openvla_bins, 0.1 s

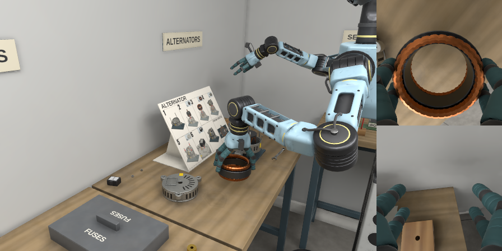R 281 -312 1550, -61 41 67, 62 -27 73, 87, tips 19 -52 131, 19 52 131, -19 52 131, -19 -52 131. L 163 137 984, -2 88 47, 99 -4 13, 107, tips 19 61 131, 19 -63 131, -19 -63 131, -19 61 131. Base. Camera 565, 0 -94 -34

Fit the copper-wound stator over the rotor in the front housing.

128 128 128 128 128 128 198 128 128 128 128 128 128 128 128 128 128 128 128 132 113 134 128 130 129 211 128 128 128 128 128 128 128 128 128 128 128 128 128 128 128
